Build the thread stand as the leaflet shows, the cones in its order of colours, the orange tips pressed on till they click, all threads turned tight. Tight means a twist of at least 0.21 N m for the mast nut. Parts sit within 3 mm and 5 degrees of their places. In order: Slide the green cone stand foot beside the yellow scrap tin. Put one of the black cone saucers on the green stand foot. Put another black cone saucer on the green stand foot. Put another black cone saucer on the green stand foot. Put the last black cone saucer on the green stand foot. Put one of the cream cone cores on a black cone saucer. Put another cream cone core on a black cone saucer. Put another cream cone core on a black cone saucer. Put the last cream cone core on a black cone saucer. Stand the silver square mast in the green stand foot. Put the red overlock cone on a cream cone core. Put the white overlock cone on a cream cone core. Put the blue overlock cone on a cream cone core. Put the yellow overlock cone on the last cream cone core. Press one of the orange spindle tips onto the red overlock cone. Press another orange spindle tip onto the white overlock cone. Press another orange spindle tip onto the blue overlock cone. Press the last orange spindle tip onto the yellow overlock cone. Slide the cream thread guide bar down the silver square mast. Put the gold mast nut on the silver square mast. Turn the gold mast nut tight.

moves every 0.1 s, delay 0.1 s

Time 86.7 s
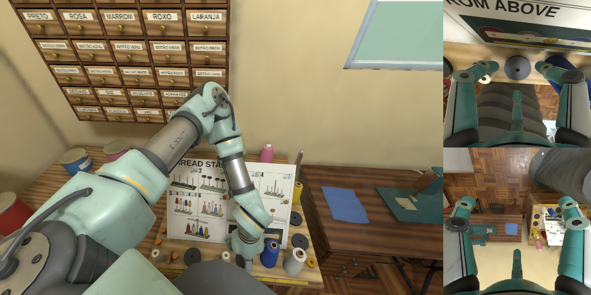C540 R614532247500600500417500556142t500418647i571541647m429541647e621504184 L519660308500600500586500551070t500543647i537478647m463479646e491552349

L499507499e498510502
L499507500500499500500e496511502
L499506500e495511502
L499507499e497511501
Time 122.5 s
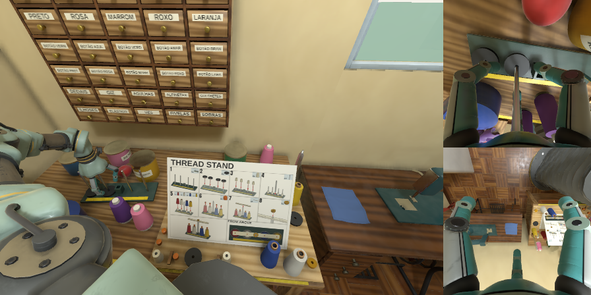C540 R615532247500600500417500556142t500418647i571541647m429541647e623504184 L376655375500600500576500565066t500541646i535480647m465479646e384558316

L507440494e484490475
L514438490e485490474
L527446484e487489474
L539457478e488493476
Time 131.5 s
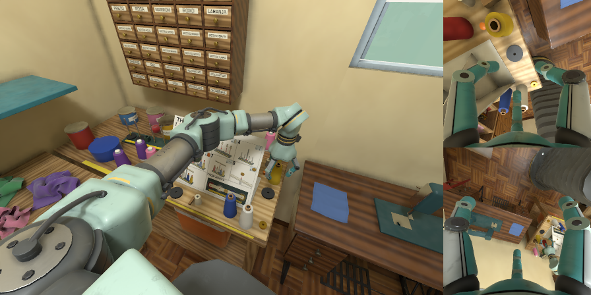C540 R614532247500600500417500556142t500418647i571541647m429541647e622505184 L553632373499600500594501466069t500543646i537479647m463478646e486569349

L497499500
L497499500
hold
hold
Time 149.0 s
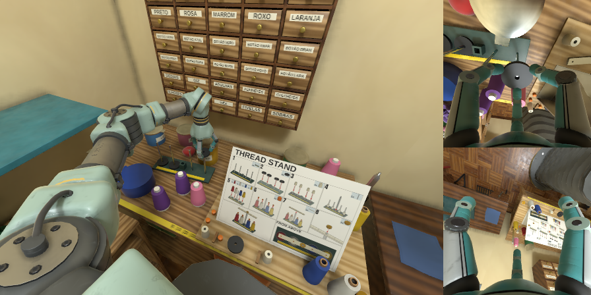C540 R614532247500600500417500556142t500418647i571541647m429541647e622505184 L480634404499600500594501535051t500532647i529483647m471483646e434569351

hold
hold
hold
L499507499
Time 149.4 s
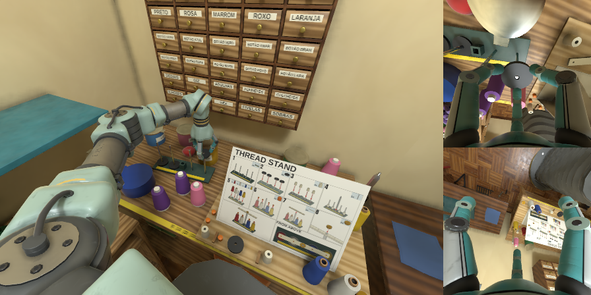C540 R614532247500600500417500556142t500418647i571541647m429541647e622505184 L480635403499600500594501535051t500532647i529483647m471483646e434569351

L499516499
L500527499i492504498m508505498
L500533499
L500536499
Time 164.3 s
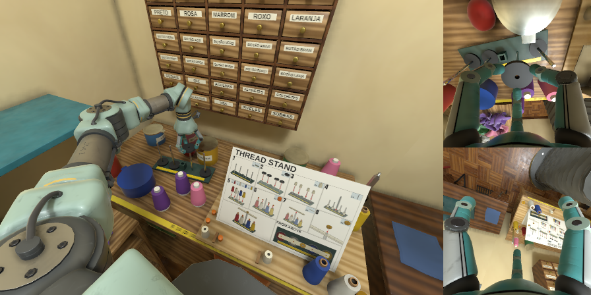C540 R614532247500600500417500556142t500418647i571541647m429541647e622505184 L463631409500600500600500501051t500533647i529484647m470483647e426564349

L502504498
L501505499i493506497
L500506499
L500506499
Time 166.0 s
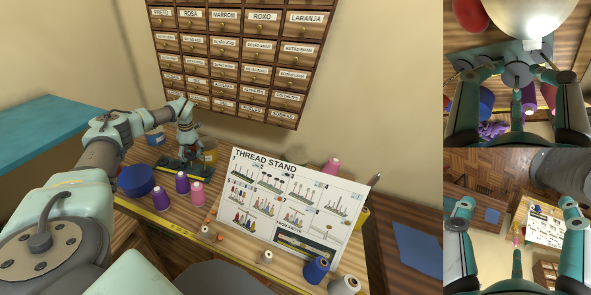C540 R614532247500600500417500556142t500418647i571541647m429541647e622505184 L464647409500600501600500501051t500533647i529484646m471482647e429573348

L500528498m507507497
L500522498
L500515499
L500509498
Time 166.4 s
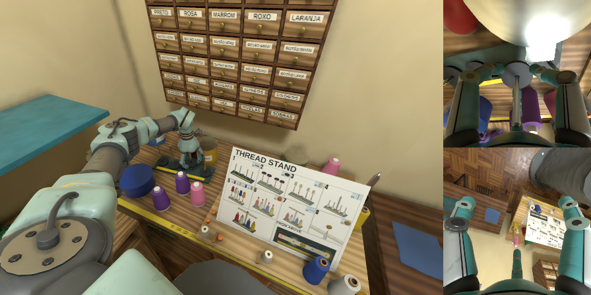C540 R614532247500600500417500556142t500418647i571541647m429541647e622505184 L464656409500600501600500501051t500533647i529484646m471483646e431577348

hold
hold
hold
hold
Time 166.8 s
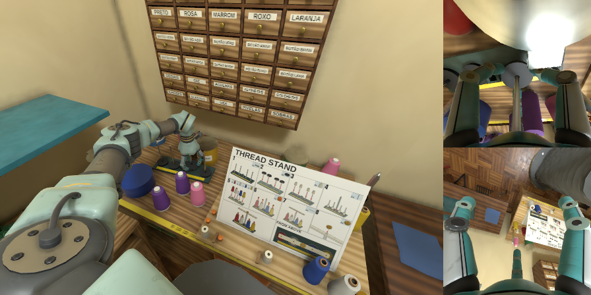C540 R614532247500600500417500556142t500418647i571541647m429541647e622505184 L464658409501600501600499501051t500533647i529484646m471483646e432578348

Lt500496499i496503499m504503499
Lt500499500i499500500m500500501
Lt500502500i501499500m499499500
Lt500503500i502499500m498499500
L500498499t500504500i504499500m497499500
Lt500507500i506497500m494497500
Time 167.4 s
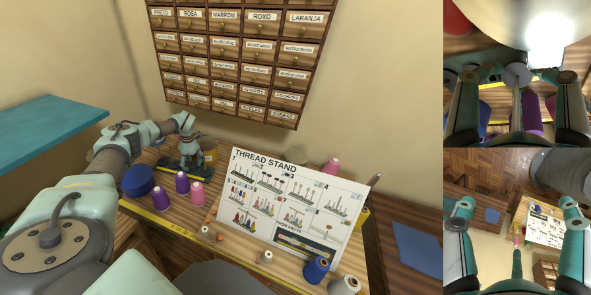C540 R614532247500600500417500556142t500418647i571541647m429541647e622505184 L464658408501600501600499501055t500535647i530482647m469482647e432578348

L500498499i504497500m496498500
hold
Lt500501500
hold
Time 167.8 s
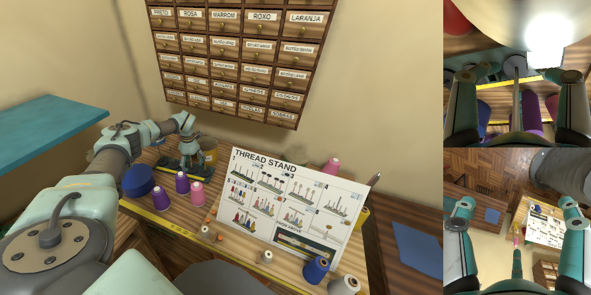C540 R614532247500600500417500556142t500418647i571541647m429541647e622505184 L464658409501600501600499501066t500541647i535480647m465479647e432578348

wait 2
L500491498
L500480498
L499464499
L499451498
L501441494
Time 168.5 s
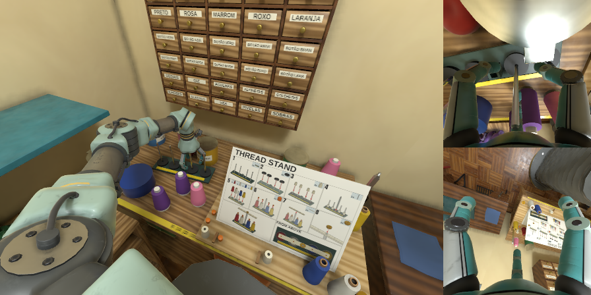C540 R614532247500600500417500556142t500418647i571541647m429541647e622505184 L464654408500600501600500501066t500541647i535480647m465479647e430576348

L503437486
L506442474500499500500
L510453459499497500500
L514470447499496500500
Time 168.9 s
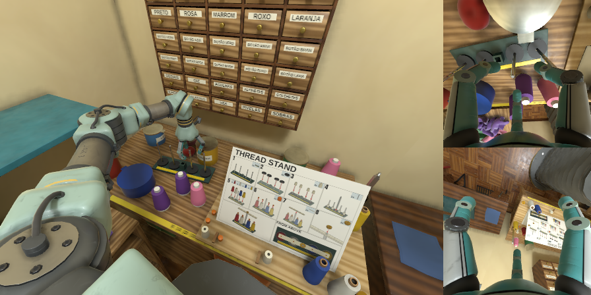C540 R614532247500600500417500556142t500418647i571541647m429541647e622505184 L465635405501600501600499502066t500541647i535480647m465479647e423566347

L516486438499495500500
L517499435499495500500
L517507433499496500500
L517510433499496500500
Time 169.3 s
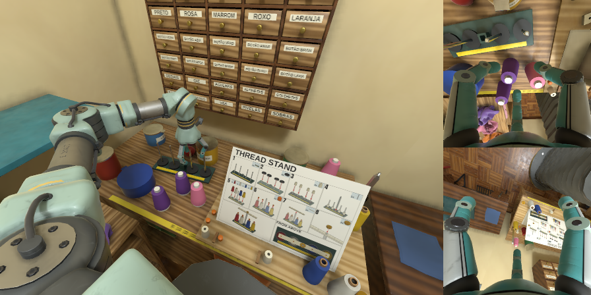C540 R614532247500600500417500556142t500418647i571541647m429541647e622505184 L470628387500600501600500506066t500541647i535480647m465479647e414563343

L517512433499496500500
L517512433499496500500
L518512433499496500500
L518512433499496500500
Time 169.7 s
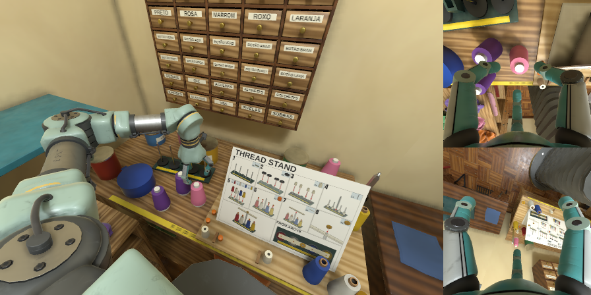C540 R614532247500600500417500556142t500418647i571541647m429541647e622505184 L476632366500600501599500511066t500541647i535480647m465479647e410565341

L518512433499496500500
L517515435499496500500
L516521438499495500500
L513529447
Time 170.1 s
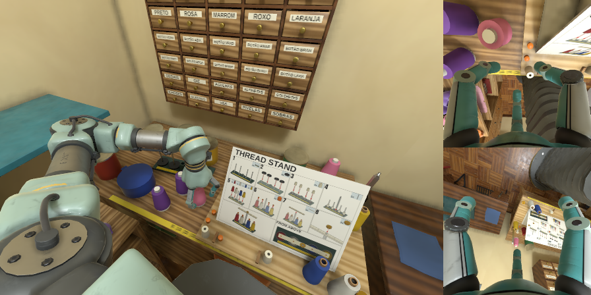C540 R614533247500600500417500556142t500418647i571541647m429541647e622505184 L482636345500600501599500515066t500541647i535480647m465479647e412570341

L509537461
L505538475
L503534487
L501524494
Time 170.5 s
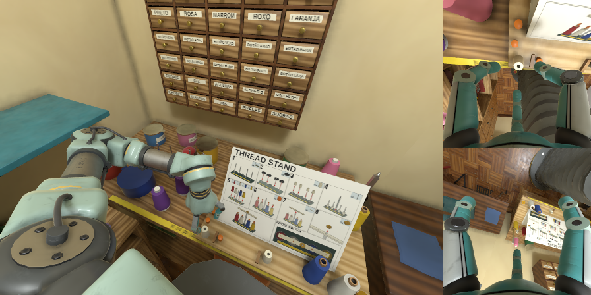C540 R614533247500600500417500556142t500418647i571541647m429541647e622505184 L485647331499600500598501519066t500541647i535480647m465479647e417578342

L500513497
L499505499
L499501499
hold
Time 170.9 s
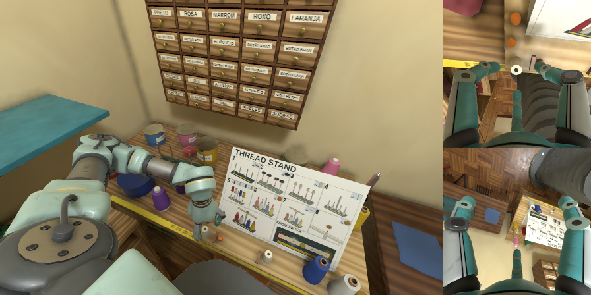C540 R614533247500600500417500556142t500418647i571541647m429541647e622505184 L486654329500600500598500519066t500541647i535480647m465479647e418582341

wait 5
L499499500
hold
hold
L498504500t500491500i493504500m507504500
L498510499500499499500t500487500i490506500m510506500
L498515499t500487500i490506500m511506500
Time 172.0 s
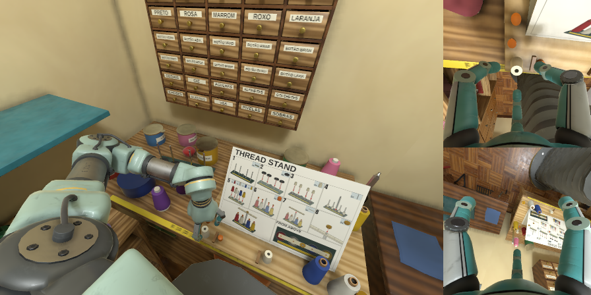C540 R614533247500600500417500556142t500418647i571541647m429541647e622505184 L486654330500600500598500519064t500540647i534480647m465480647e418582341

L498517499t500497499i496502499m504502499
L499515499t500494498i492505498m508505498
L499512499t500498500i499501500m501501500
L500507499t500494499i495503499m505503499
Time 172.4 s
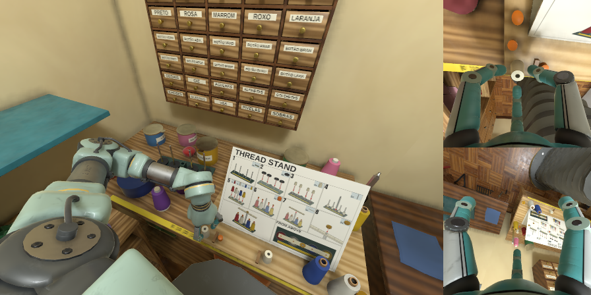C540 R614533247500600500417500556142t500418647i571541647m429541647e622505184 L485660330500600500598500520042t500529646i525485646m475485646e417584340

Lt500501501i501500501m499500501
hold
hold
Lt500496500i497501500m503501500
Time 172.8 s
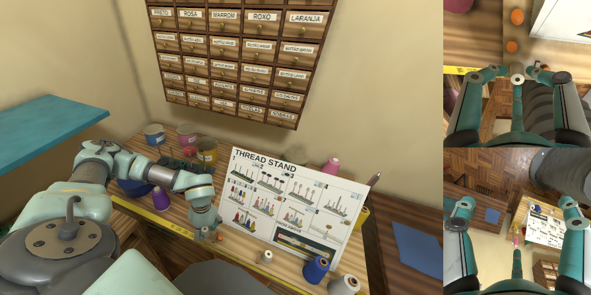C540 R614533247500600500417500556142t500418647i571541647m429541647e622505184 L485662330500600500598500519038t500527647i523487646m477487646e417585340

L499499499i496502500m504502500
Lt500495500m504502500
Lt500495500i496502500m504502500
Lt500495500i496502500m504502500
Lt500495500i496502500m504502500
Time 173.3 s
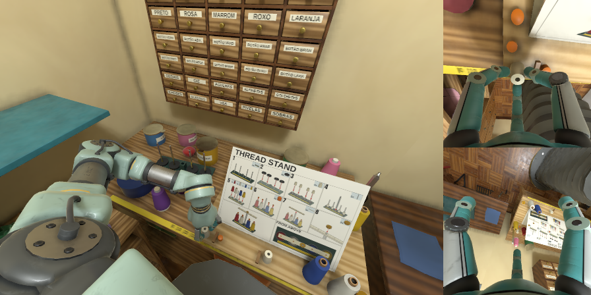C540 R614533247500600500417500556142t500418647i571541647m429541647e622505184 L485662330500600500598500519028t500521647i519489646m481489647e417585340

Lt500495500i496502500m504502500
Lt500499500i500501500m501500500
Lt500497498i496503498m504503498
Lt500493496i491505495m509505495
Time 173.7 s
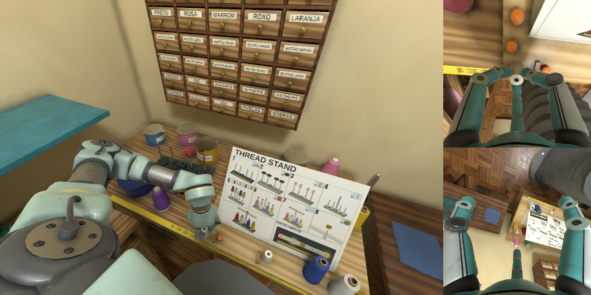C540 R614533247500600500417500556142t500418647i571541647m429541647e622505184 L485662330501600500598500519022t500518647i517490647m483490647e417585340

Lt500491495i488507494m511507494
hold
Lt500492497i490506495m510506495
hold
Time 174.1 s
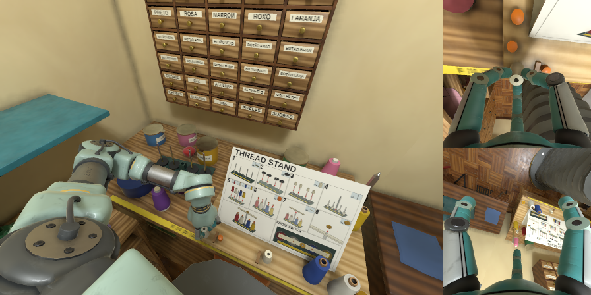C540 R614533247500600500417500556142t500418647i571541647m429541647e622505184 L485662330500600500598500519020t500517646i516490646m484491646e417585340

hold
L500487499
L500474500
L499458503
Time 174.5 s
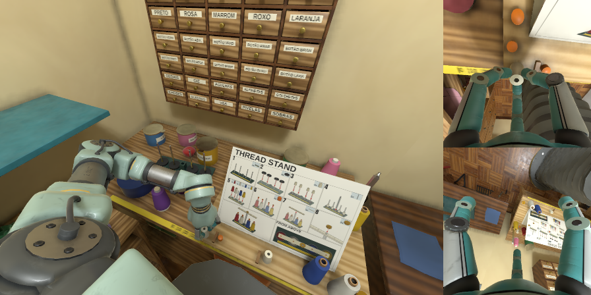C540 R614533247500600500417500556142t500418647i571541647m429541647e622505184 L485661330500600500598500519020t500517646i516490646m484491646e417585340

L497448507
L494443517
L492443527
L488451539500502500500
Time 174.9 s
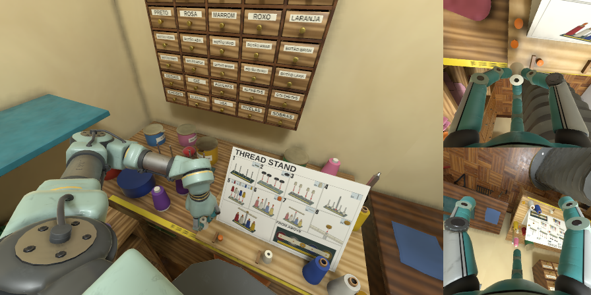C540 R614533247500600500417500556142t500418647i571541647m429541647e622505184 L485646332501600500598499519020t500517646i516490646m484491646e415577342

L486460549500504500500
L484471556500505500500
L483479561500505501500
L483484563500505501500
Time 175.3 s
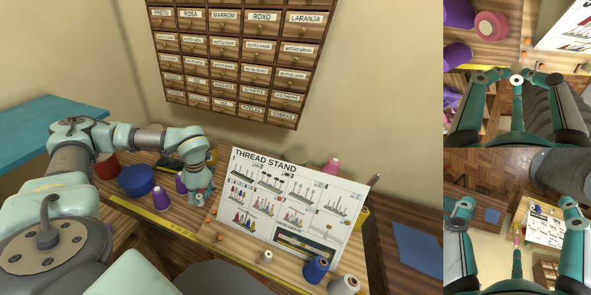C540 R614533247500600500417500556142t500418647i571541647m429541647e622505184 L481632347501600500599499516020t500517646i516490646m484491646e410568341

L483486564500505500500
L482487564501505500500
L482488564501505500500
L482488564501504500500
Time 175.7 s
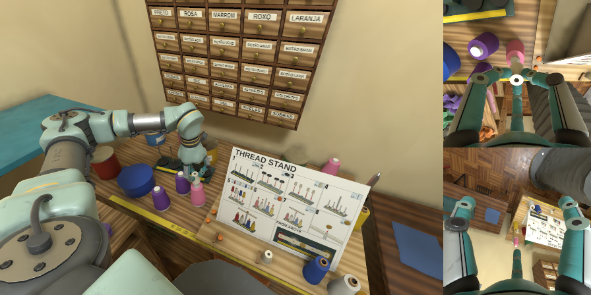C540 R614533247500600500417500556142t500418647i571541647m429541647e622505184 L475628368500600499599500511020t500517646i516490646m484491646e410564341

L482488564501504500500
L482488564501504500500
L483488563501505500500
L484489558501504501500
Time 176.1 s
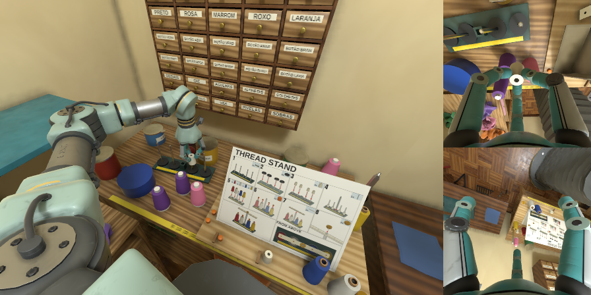C540 R614532247500600500417500556142t500418647i571541647m429541647e622505184 L469625389500600499600500506020t500517646i516490646m484491646e415562344

L486492550501504501500i490507495m511504495
L490501535
L494509520
L498510508
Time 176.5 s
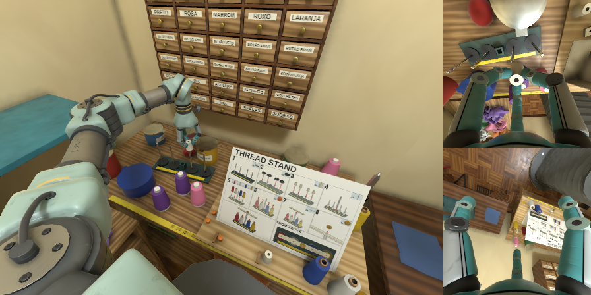C540 R614532247500600500417500556142t500418647i571541647m429541647e622505184 L465623406500600499600500502020t500517646i516491646m484490646e424561348

L499506502
hold
L500499498501500500500
Lt500492496i490506495m510506495
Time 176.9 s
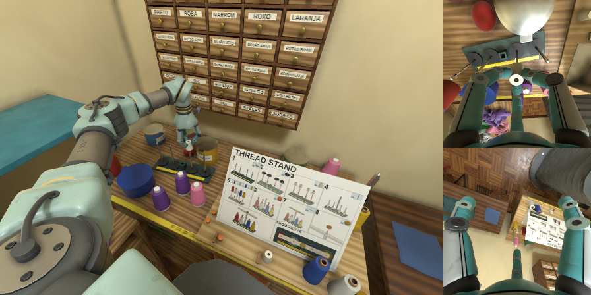C540 R614532247500600500417500556142t500418647i571541647m429541647e622505184 L464625409500600500600500501020t500517646i516491646m485490646e426562349

hold
hold
hold
hold
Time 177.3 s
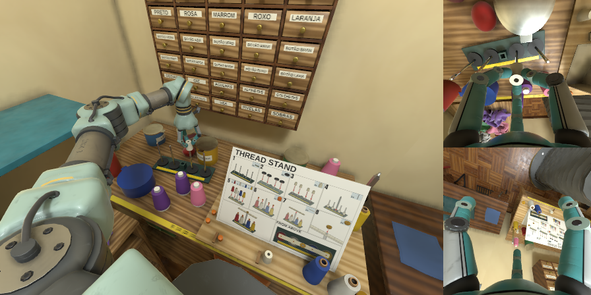C540 R614532247500600500417500556142t500418647i571541647m429541647e622505184 L464625409500600500600500501020t500517646i516491646m484491646e426562349

hold
hold
L500498498
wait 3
L499501498
L499503498500500501500
L499505498
L500506499
L500506499
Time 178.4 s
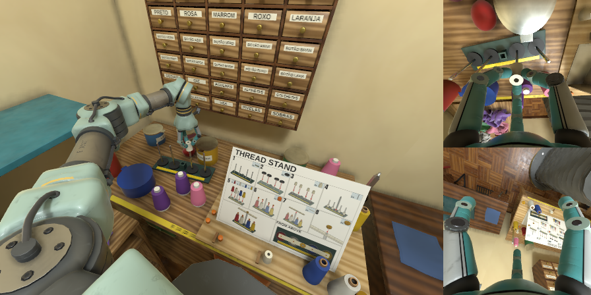C540 R614532247500600500417500556142t500418647i571541647m429541647e622505184 L464626408499600500600501501020t500517646i516491646m484491646e426562349

L500506499
L500504498
hold
hold
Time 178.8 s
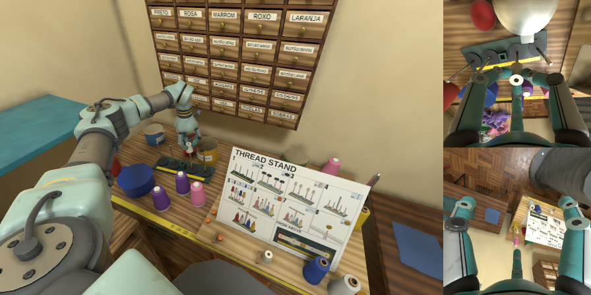C540 R614532247500600500417500556142t500418647i571541647m429541647e622505184 L464629409499600500600501501020t500517646i516491646m484491646e426564349

hold
L499509499
L500520499
L500533499
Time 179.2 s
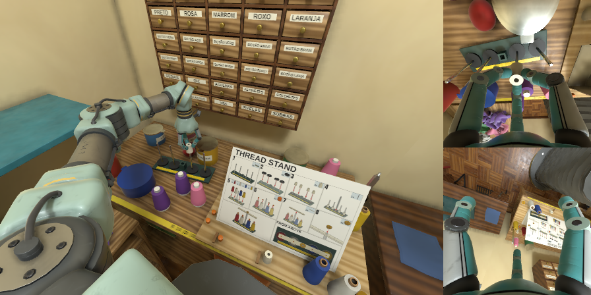C540 R614532247500600500417500556142t500418647i571541647m429541647e622505184 L464630409499600500600501501020t500517646i516491646m484491646e426564349

L500540498
L500545498
L500546498
L499543498
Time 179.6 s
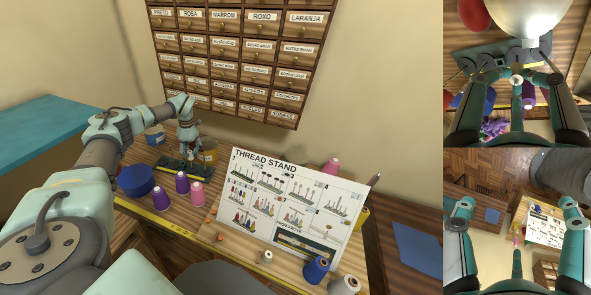C540 R614532247500600500417500556142t500418647i571541647m429541647e622505184 L464642409499600500600501501020t500517646i516491646m484491646e429570349

L499537498
L500528498
L500520499
L500512498
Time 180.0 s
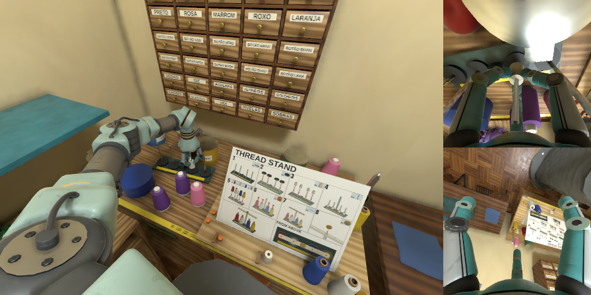C540 R614532247500600500417500556142t500418647i571541647m429541647e622505184 L464655408499600500600501501020t500517646i516490646m484491646e432577348

hold
hold
hold
hold
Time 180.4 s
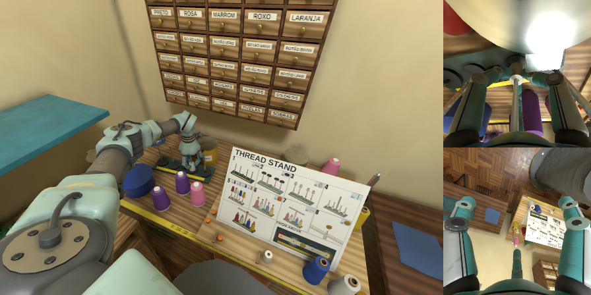C540 R614532247500600500417500556142t500418647i571541647m429541647e622505184 L464659408499600500600501501020t500517646i516490646m484491646e433579348

L500498499t500496499i494503498m505503498
L500497499t500499500i499500500m501500500
L500496499t500502500i501499500m499499500
L500494499t500503500i503499500m498499500
L499484499t500504499i503498499m497498499
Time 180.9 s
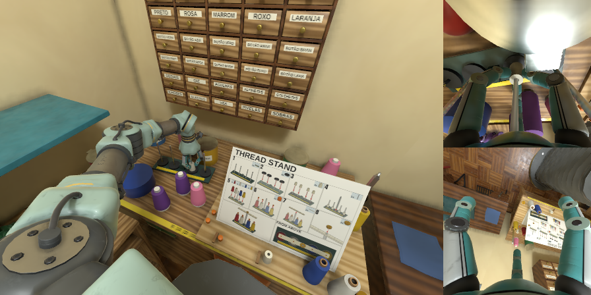C540 R614532247500600500417500556142t500418647i571541647m429541647e622505184 L464658409499600500600501501023t500518647i518489647m483490647e433579348

L499471498t500507500i506497500m494497500
L499455498t500506500i504498500
L500443498t500505500
L501435497i501499500
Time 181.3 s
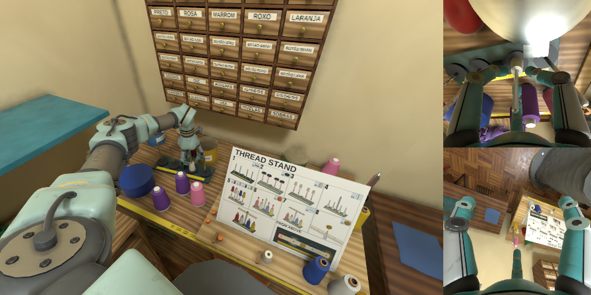C540 R614532247500600500417500556142t500418647i571541647m429541647e622505184 L464647409499600501600501501036t500526646i522487646m478487646e429572349

L504432492t500501500
L509435481
L515442469499499500500
L521459455499498500500
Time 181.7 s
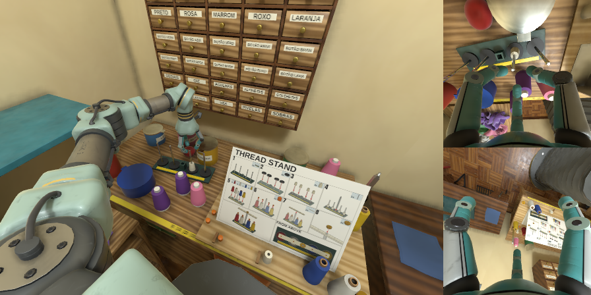C540 R614532247500600500417500556142t500418647i571541647m429541647e622505184 L466628406499600501600501501037t500527646i523486646m477487647e425564348

L526476445499497500500
L530492439500497500500
L532503437500497500500
L532509437499497500500
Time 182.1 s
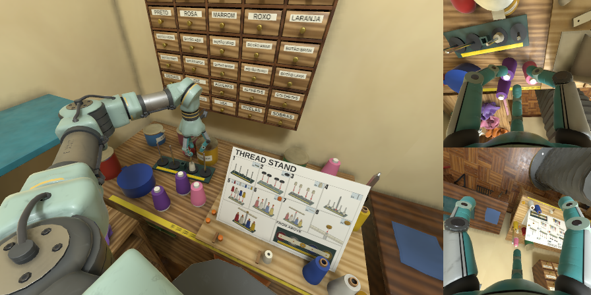C540 R614532247500600500417500556142t500418647i571541647m429541647e622505184 L474621389499600501600501504038t500527646i523486646m477487647e419560346

L533511437499497500500
L534511438499497499500
L536512438499497499500
L537512439499497499500
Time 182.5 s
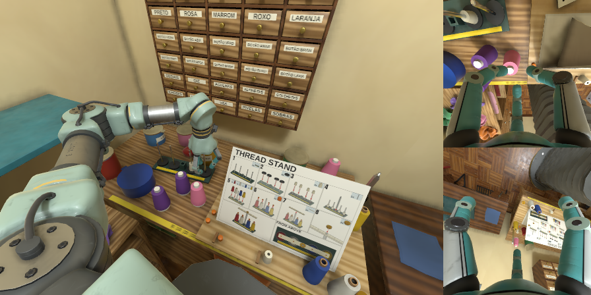C540 R614533247500600500417500556142t500418647i571541647m429541647e622505184 L485624369499600501600501507038t500527646i523486646m477487647e419563346

L539512441499497499500
L541512442499497500500
L543511444500497500500e544524511
L545512445500497500500
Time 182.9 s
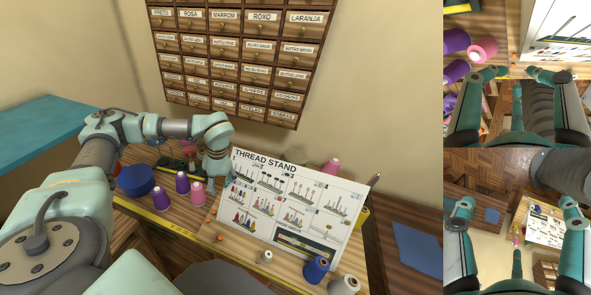C540 R614532247500600500417500556142t500418647i571541647m429541647e622505184 L499629350499600500599501511038t500527646i523486646m477487647e427568349

L546511446500497499500
L547512447
L548511449499497499500
L548512449
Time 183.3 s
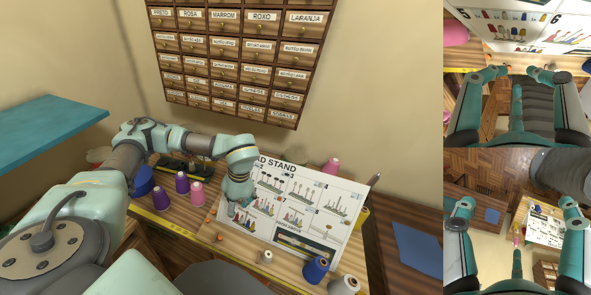C540 R614533247500600500417500556142t500418647i571541647m429541647e622505184 L514633333499600500599501514038t500527646i523486646m477487647e444576352

L548512450500497500500
L547517452500497500500
L544523455500497499500e561520486
L535532464500498499500e546519486
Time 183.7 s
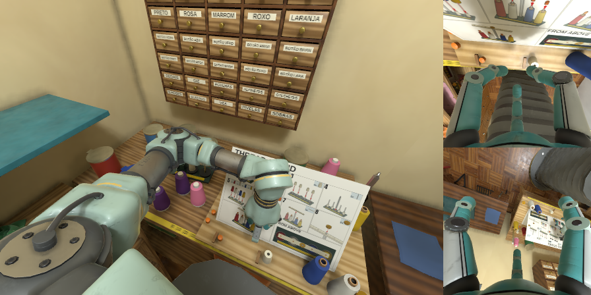C540 R614533247500600500417500556142t500418647i571541647m429541647e622505184 L530638317499600500599501517038t500527646i523486646m477487647e466583351

L524538474e531516488
L512537485e516515490
L504531493
L500519498
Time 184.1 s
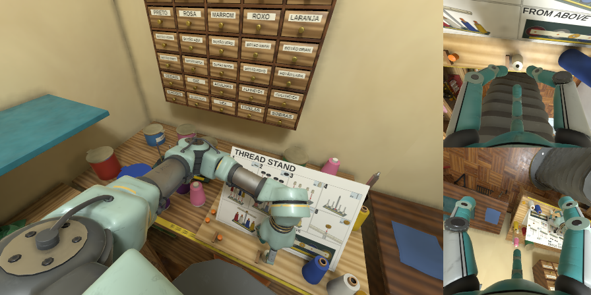C540 R614532247500600500417500556142t500418647i571541647m429541647e621505184 L538650309499600500598501519038t500527646i523486646m477487647e478589347

hold
L499502500
L499500499
hold
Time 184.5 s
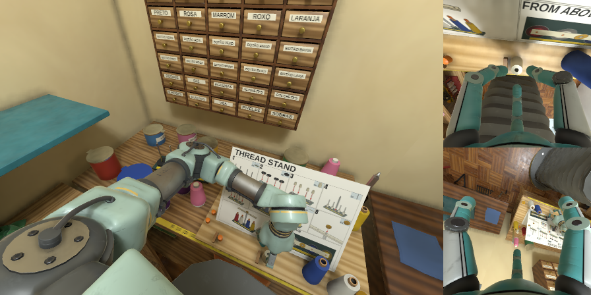C540 R614533247500600500417500556142t500418647i571541647m429541647e622505184 L538654309500600500598500518038t500527646i523486646m477487647e478591345

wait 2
L498499500
hold
L498499501
L497499501
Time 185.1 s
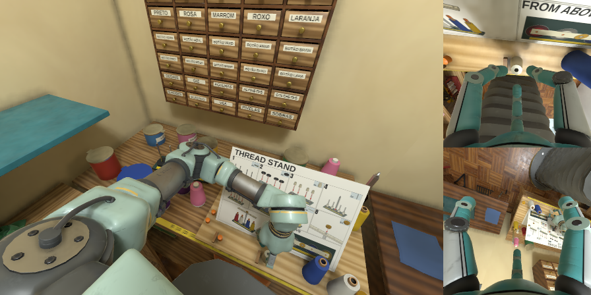C540 R614533247500600500417500556142t500418647i571541647m429541647e622505184 L538654309500600500598500518038t500527646i523486646m477487647e478591345

hold
hold
hold
L498505500
L498510500
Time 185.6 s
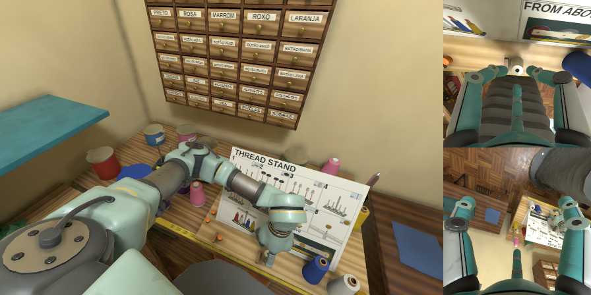C540 R614533247500600500417500556142t500418647i571541647m429541647e622505184 L538654309500600500598500518038t500527646i523486646m477487647e478591346

L498515500e499505498
L498517500e501502499
L498515500e501501499
L499512500
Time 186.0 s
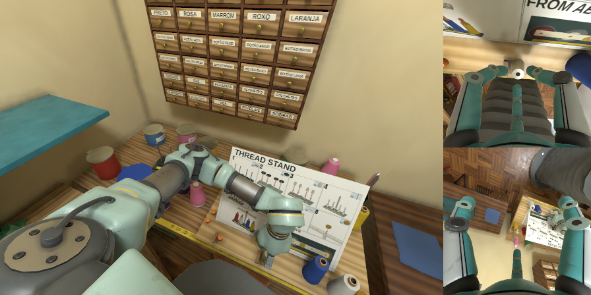C540 R614533247500600500417500556142t500418647i571541647m429541647e622505184 L537658309500600500598500518038t500527646i523486646m477487647e477593345

L499507500
L499504499
hold
hold
